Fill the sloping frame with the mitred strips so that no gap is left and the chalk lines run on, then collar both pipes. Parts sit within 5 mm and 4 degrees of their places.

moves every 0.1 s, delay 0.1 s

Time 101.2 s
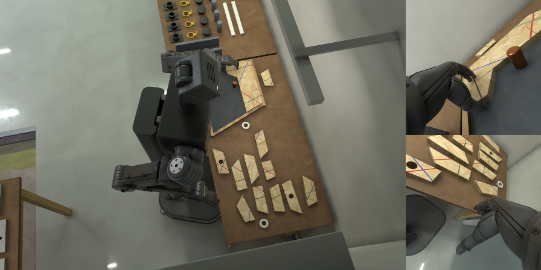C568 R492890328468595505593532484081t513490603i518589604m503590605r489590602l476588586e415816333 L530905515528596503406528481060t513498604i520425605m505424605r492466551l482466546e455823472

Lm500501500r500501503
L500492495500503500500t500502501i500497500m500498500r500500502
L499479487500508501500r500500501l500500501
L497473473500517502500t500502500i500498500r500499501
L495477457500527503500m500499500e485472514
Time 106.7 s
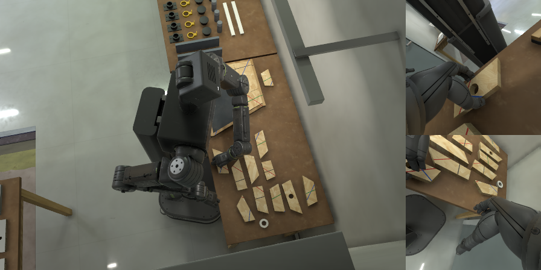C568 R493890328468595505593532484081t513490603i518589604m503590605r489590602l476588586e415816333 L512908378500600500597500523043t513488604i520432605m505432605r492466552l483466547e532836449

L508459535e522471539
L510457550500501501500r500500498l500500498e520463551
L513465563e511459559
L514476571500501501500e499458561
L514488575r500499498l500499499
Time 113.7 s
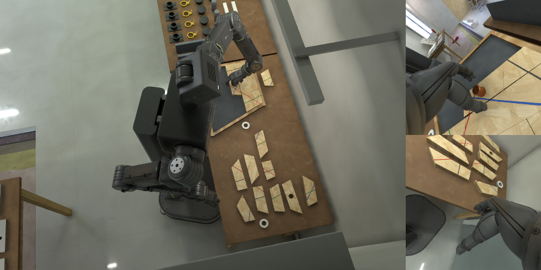C568 R493890328468595505593532484081t513490603i518589604m503590605r489590602l476588586e415816333 L534898490500600498598500519060t513497605i520425606m506424605r491466554l482468549e520792501

L500481499
L500489499l500499501
hold
L500498499
hold
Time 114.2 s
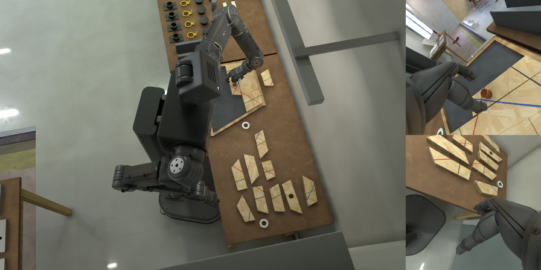C568 R493890328468595505593532484081t513490603i518589604m503590605r489590602l476588586e415816333 L534891490500600498598500519060t513497605i520425606m506424605r491466556l482467550e518786503

hold
B500499497
B500495489
B500488476
B500482463
B499477451
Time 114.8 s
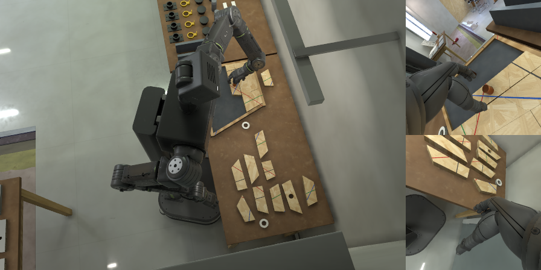C568 R491889326468595506593532481081t513490603i518589604m503590605r489590602l476588586e413816332 L537891487500600498599500515060t513497605i520425606m506424605r491466556l482467550e521786499

B499472442
B498468433
B498465427
B497463422
B498462421
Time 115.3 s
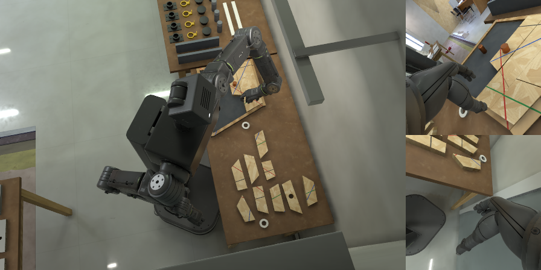C568 R474890308470595513586532461081t513490603i518589604m503590605r489590602l476588586e399816331 L554891454500600498600500494060t513497605i520425606m506424605r491466556l482467550e542786471

B497462421
B498463423
B498465427
B498469434
B498473443
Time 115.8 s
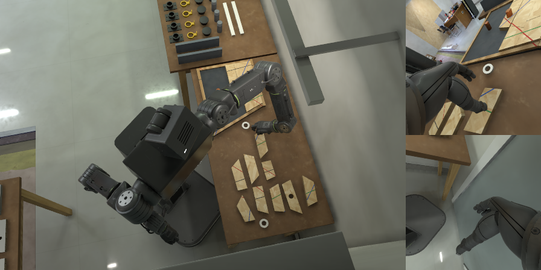C568 R447890290475595521572532439081t513490603i518589604m503590605r489590602l476588586e382816334 L565891409499600498594500466060t513497605i520425606m506424605r491466556l482467550e558786428

B499478453
B500483464
B500489476
hold
hold
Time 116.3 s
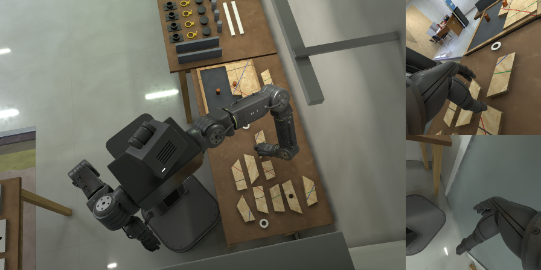C568 R430890285479595524562532428081t513490603i518589604m503590605r489590602l476588586e373816338 L565890383499600499587500452060t513497605i520425606m506424605r491466556l482467550e561786403

hold
hold
hold
hold
L501500490500497500500
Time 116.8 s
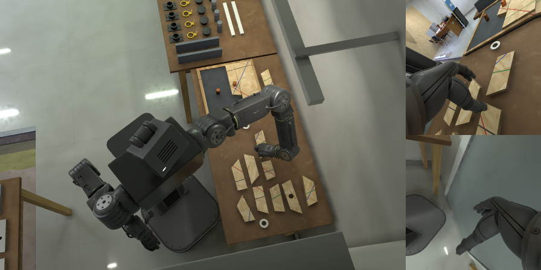C568 R430890285479595524561532428081t513490603i518589604m503590605r489590602l476588586e373816338 L566891383499600498587500451060t513497605i520425606m506424605r491466556l482467550e561786403

L504501481500494500500
L508503466500488500500
L511504455501484499500
L513505444501480499500
L514506439501479499500
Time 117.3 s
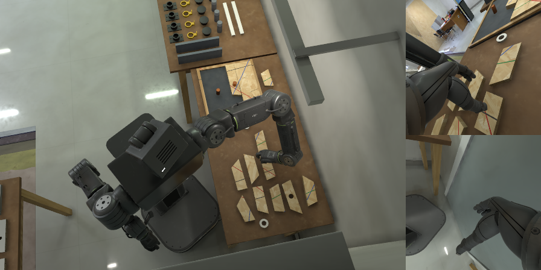C568 R430890285479595524561532428081t513490603i518589604m503590605r489590602l476588586e373816338 L569892371499600499594500465060t513497605i520425606m506424605r491466556l482467550e563792396

L515506436500478500500
L515506436500478500500
L514505438500478499500
L513506441500479499500e503518462
L511511450500482499500
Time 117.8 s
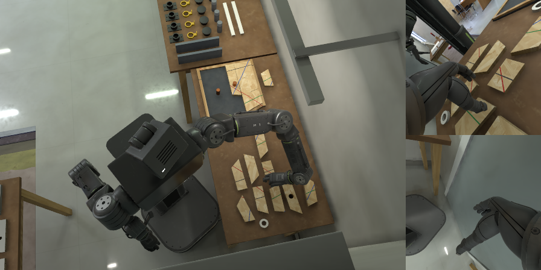C568 R430890285479595524561532428081t513490603i518589604m503590605r489590602l476588586e373816338 L575894346499600500600501494060t513497605i520425606m506424605r491466556l482467550e565801384

R499500500 L509517460500486499500
L506521474500491499500
L503521485500495499500
L500514494
hold
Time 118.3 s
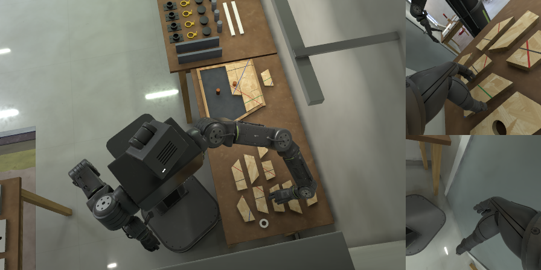C568 R430890285479595524561532428081t513490603i518589604m503590605r489590602l476588586e373816338 L579902330499600500599500514060t513497605i520425606m506424605r491466556l482467550e564810369

hold
hold
hold
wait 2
L499499501
hold
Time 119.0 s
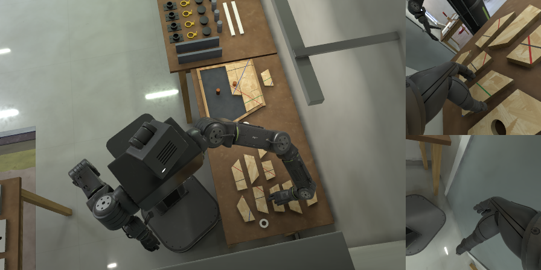C568 R430890285479595524561532428081t513490603i518589604m503590605r489590602l476588586e373816338 L579903329500600500599500514060t513497605i520425606m506424605r491466556l482467550e563811368

hold
hold
L499506500t500498500i500502500m500503500
L498513500t500495500i500504500m500505500
L498515500
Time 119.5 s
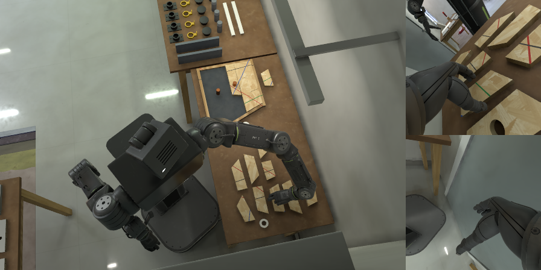C568 R430890285479595524561532428081t513490603i518589604m503590605r489590602l476588586e373816338 L579905330500600500599500514057t513496605i520426606m506427605r491466556l482467550e563812366

L498513500t500495500i500504500m500505500
L499507500500500500500t500496500i500504500m500505500
L499503500t500496500i500504500m500505500
Lt500501500i500504500m500502500
Lt500501500i500505500m499500500
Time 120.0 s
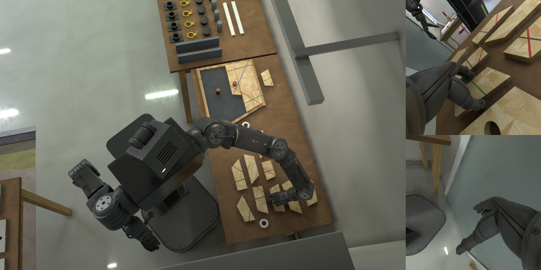C568 R430890285479595524561532428081t513490603i518589604m503590605r489590602l476588586e373816338 L579909330500600500599500514048t513492605i520432606m506432606r491466556l482467550e561815363

Lt500494500i500502500m499504499
Lt501478497i499508499m499510498r500500498l501500498
Lt503465491i499514497m500516495
Lt503463489i499517496m500517494r500500497
Lt503463489i499519496m500520494l501500498
L499497501500499500500r500500498
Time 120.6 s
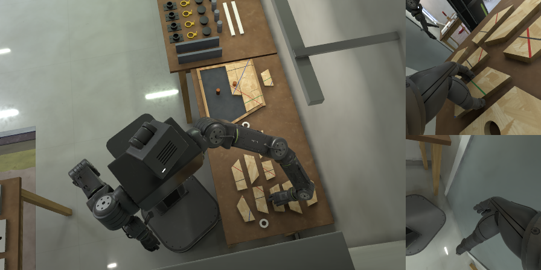C568 R430890285479595524561532428081t513490603i518589604m503590605r489590602l476588586e373816338 L579909330500600500599500514043t513489605i520433605m506433605r491466553l483467548e561815363

L497484508500494500500r500500498l500500498
L494469518500487501500r500500498l500500498
L489461534499477502500
L484462548498467503500r500500498l500500498e503454579
L479474560498459504500e494453577
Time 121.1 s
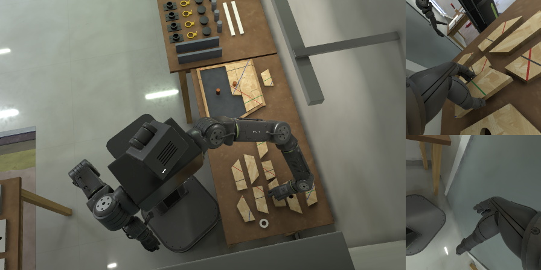C568 R430890285479595525561532428081t513490603i518589604m503590605r489590602l476588586e373816338 L577900337499600500595501532043t513489605i520434605m506433605r492466551l482467546e564808377

L478485563497455504500
L483494551498464503500t504463488r500499498l500499499
L489497534499475502500
L494499521499484501500
L495500516499488501500
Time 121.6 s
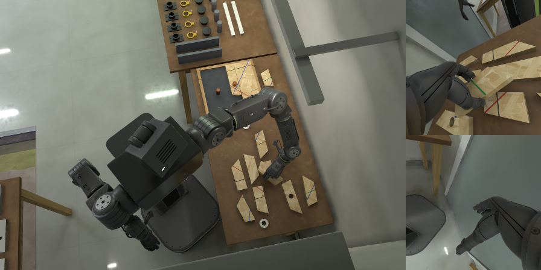C568 R430890285479595524561532428081t513490603i518589604m503590605r489590602l476588586e373815338 L569894359496600495565506576043t513489605i520433605m506433605r492465548l482466544e559790404

L495500515499489501500
L494500515499489501500
L494499516500489501500
L493500515500489501500r500499499l500499499
L493499514499490501500
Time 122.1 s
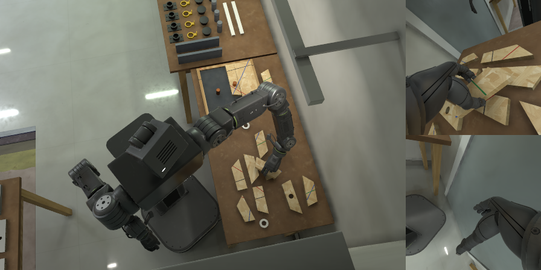C568 R430890285479595524561532428081t513490603i518589604m503590605r489590602l476588586e373815338 L568895365496600493552508585043t513489605i520433605m506433605r492465548l482466544e558788407

L493500515499489501500
L493499517499488500500
L494499520499486500500
L494499521499486500500
L494499521499485500500
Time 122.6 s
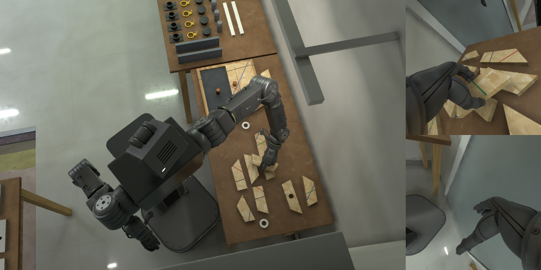C568 R430890285479595524561532428081t513490603i518589604m503590605r489590602l476588586e373815338 L565895373496599491534510594043t513489605i520434605m506433605r492465547l482465543e549788417

L493499520499486500500
L493499520499486500500
L491499525498481500500e451514530
L489500535498474500500e419526537
L486500546498468499500e397532535
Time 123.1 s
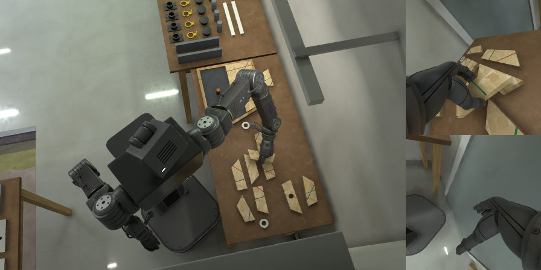C568 R430890285479595524561532428081t513490603i518589604m503590605r489590602l476588586e373816338 L561895383498599487508513599043t513489605i520434605m506433605r492465547l482465543e531792429

L482499557498461499500e390534521
L478499564497455499500e391530506
L476500568496451498500e396529491
L476501569496450498500e406530478
L476501568497449497500e420528470
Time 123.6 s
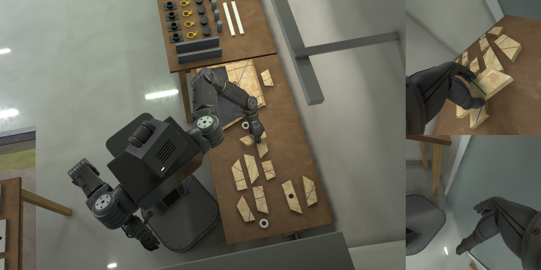C568 R430890285479595524561532428081t513490603i518589604m503590605r489590602l476588586e373816338 L552894412509598485446517582043t513489605i520434605m506433605r492465547l482465543e486805431

L476501568497449497500e437521470
L476501567498449496500e451514473
L477501566498450496500e463511475
L479501563499452496500e471514474
L482501557500456496500
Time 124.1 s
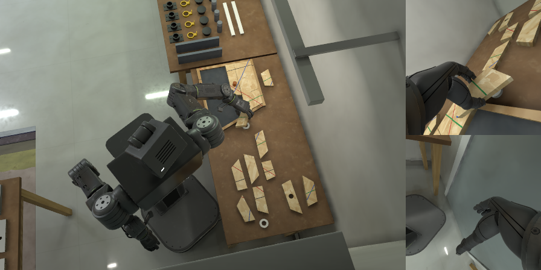C568 R430890285479595524561532428081t513490603i518589604m503590605r489590602l476588586e373816338 L543894439521597493407523529043t513489605i520434605m506433605r492465547l482465543e466810421

L486504546500464496500
L490508534501472497500
L495512521500482498500
L499514510500489499500
L501510503
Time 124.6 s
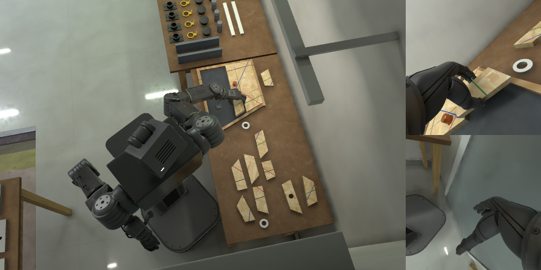C568 R430890285479595524562532428081t513490603i518589604m503590605r489590602l476588586e373816338 L536897458526596504405526485043t513489605i520434605m506433605r492465547l482465543e461816413

L502505499
hold
hold
hold
hold
hold
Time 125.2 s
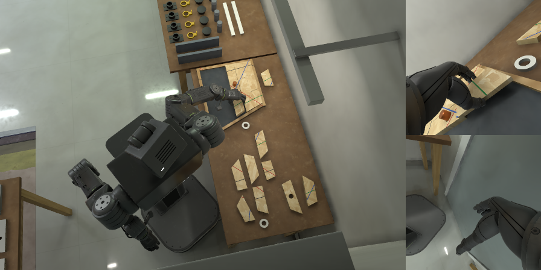C568 R430890285479595524562532428081t513490603i518589604m503590605r489590602l476588586e373816338 L537899458526596504405527482043t513489605i520434605m506433605r492465547l482465543e463818412

hold
L502499498
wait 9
L499500499
hold
Lt505463488r500499500
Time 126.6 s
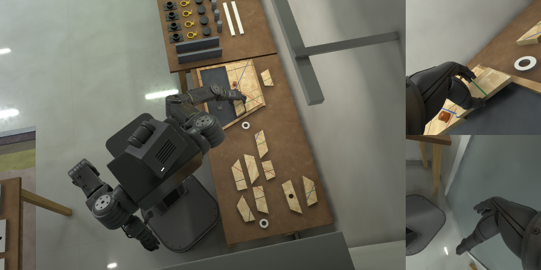C568 R430890285479595524561532428081t513490603i518589604m503590605r489590602l476588586e373816338 L537899458526596504405527482043t513489605i520434605m506433605r492465547l482465543e463818412

L500499499
hold
hold
L500498499502500503500
L500498499503499505500
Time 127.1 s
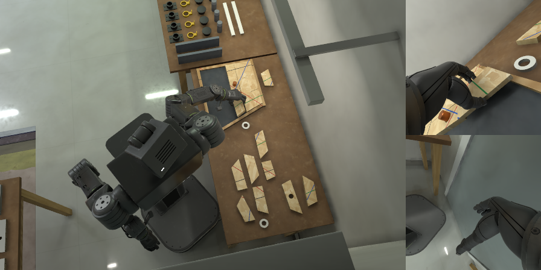C568 R430890285479595524561532428081t513490603i518589604m503590605r489590602l476588586e373816338 L537899458526596504405527482043t516489605i520433605m506434605r492464547l482465543e463819412

Lt501463488m499518494
L499501499
L499510499
L500517499
L506516500
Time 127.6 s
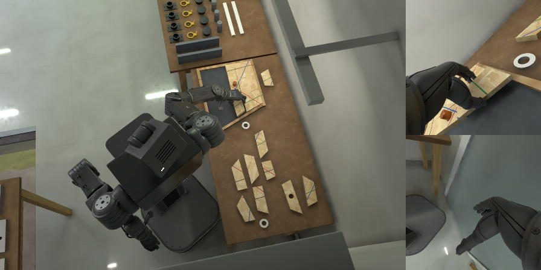C568 R430890285479595524561532428081t513490603i518589604m503590605r489590602l476588586e373816338 L536900458522597507404523482043t515489605i520433605m506434605r492464547l482465543e463817413

L510509502
L510502502
hold
hold
hold
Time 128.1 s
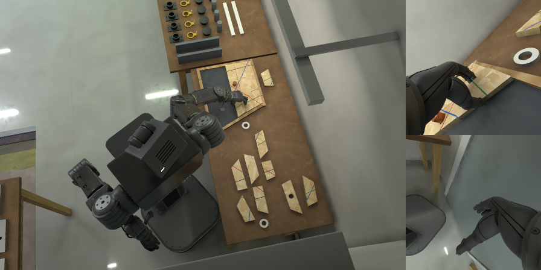C568 R430890285479595524561532428081t513490603i518589604m503590605r489590602l476588586e373816338 L539904459522597507404523482043t514490605i520434605m506434605r492464547l482465543e467821413

L501499499t501471493i498513498m499514497
Lt500490499i499505500m500505499
L502500499t500501500i500499500m500499500
Lm500499500
L502500499t501501500i500498500m500498500
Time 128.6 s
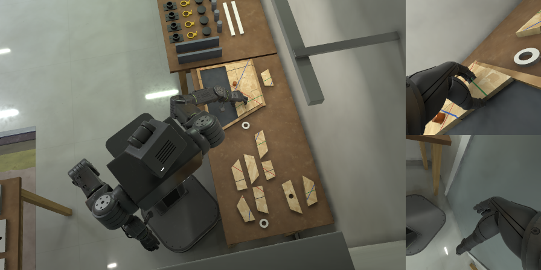C568 R430890285479595524562532428081t513490603i518589604m503590605r489590602l476588586e373816338 L539904459522597507404523482046t513492605i520433605m506433605r492464547l482465543e468821413

L502499499t501501500i500497500m500497500
Lt500505500i500494500m500494500r500501501l500501501
Lt500506500i500493500m500493500r500500503
Lt499503500i500496500m500496500r500502505l501502504
Lt499500500r500501503l500501503
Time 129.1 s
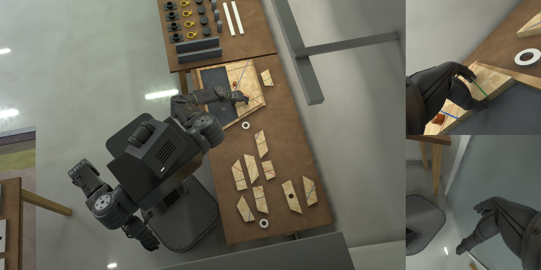C568 R430890285479595524561532428081t513490603i518589604m503590605r489590602l476588586e373816338 L540904459522597507404523482058t514497605i520427605m506427605r492464548l481466543e468821413

Lt499498500r500502504l500501502
L500498499t500501500i500497500m500497500l500500504
L500487499t500501500r500501503
L501477498500501501500
L503476493500505501500e489477514
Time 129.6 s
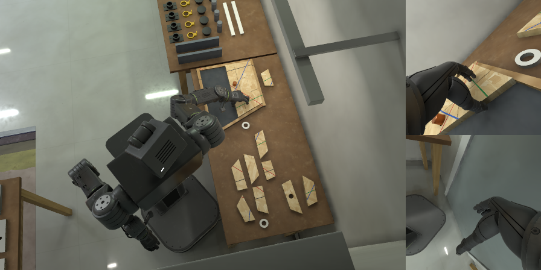C568 R430890285479595524561532428081t513490603i518589604m503590605r489590602l476588586e373816338 L540903459522597507404523482062t513498605i520424606m506424605r492467554l482467549e467820413

L507483485500511501500r500500501e496483512
L513491473499519501500e503491510
L518496462499527502500e510495509
L520499453500534503500e515496511
L521499445500539503500e520496512
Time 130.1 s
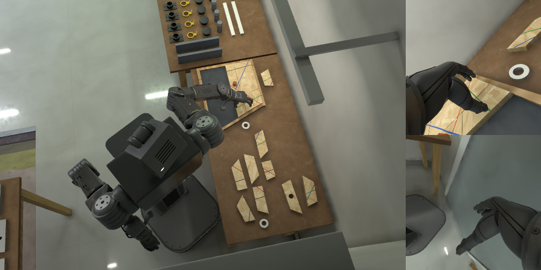C568 R430890285479595524562532428081t513490603i518589604m503590605r489590602l476588586e373816338 L544897451521598502402521501063t513499605i520423605m506423605r492467555l482467550e466813418

L519500441500541503500e523495514
L517499438500542503500e524499511
L514499435501542503500e522506505
L512499433501543503500e521514498
L509499432502542503500e523514497
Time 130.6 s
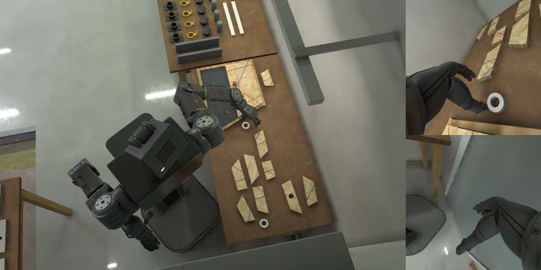C568 R430890285479595524561532428081t513490603i518589604m503590605r489590602l476588586e373816338 L553897423514599492423516562063t513499605i520423605m506423605r492467555l482467550e476813423

L507500431503542503500
L504499430503542502500
L502499428503543502500
L498499426502543502500
L496500424503542501500
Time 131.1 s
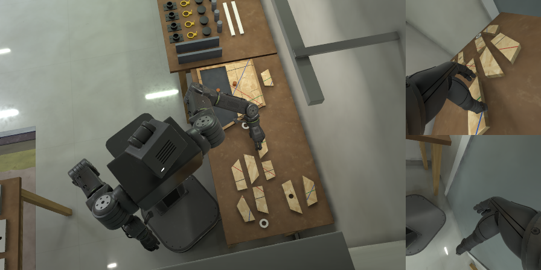C568 R430890285479595524561532428081t513490603i518589604m503590605r489590602l476588586e373815338 L555897393504599490474510596063t513499605i520423605m506423605r492467555l482467550e490816424

L493499422503542501500
L490499421503542500500
L487499419503542500500e562510483
L484499418503542499500e565512474
L481499417503542499500e562518462
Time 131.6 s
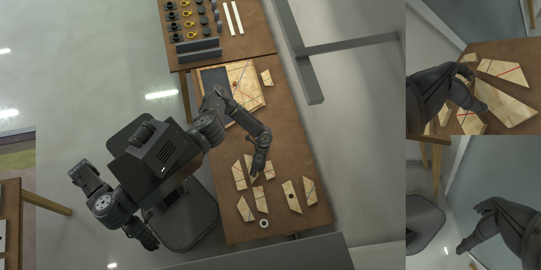C568 R430890285479595524561532428081t513490603i518589604m503590605r489590602l476588586e373815338 L552897363499600494531506595063t513499605i520423605m506423605r492467555l482467550e508819422

L480498417502541499500e555523450
L479498421502539498500e553521443
L480499427502535498500e550515440
L482505441501529498500e541509444
L486512455500521499500e529507451
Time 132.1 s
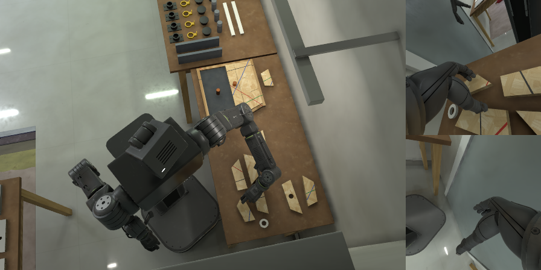C568 R430890285479595524561532428081t513490603i518589604m503590605r489590602l476588586e373816338 L543897328499600499579501561063t513499605i520423605m506423605r492467555l482467550e533827402

L491517472500513499500e515507464
L495518484500507500500
L497512493
L498506498
hold
